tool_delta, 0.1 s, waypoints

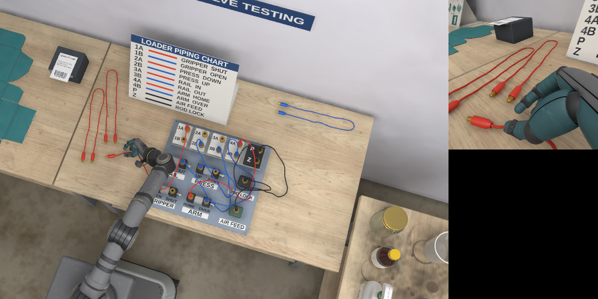R -354 1922 571, -76 63 -13, -16 0 99, 6, tips 13 26 105, 13 52 105, 5 36 63. Base. Camera 1957, 2 96 29, 100 -2 0

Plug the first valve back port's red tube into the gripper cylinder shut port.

R501501515500500500499t500500500i500501501m500499499 B499500500
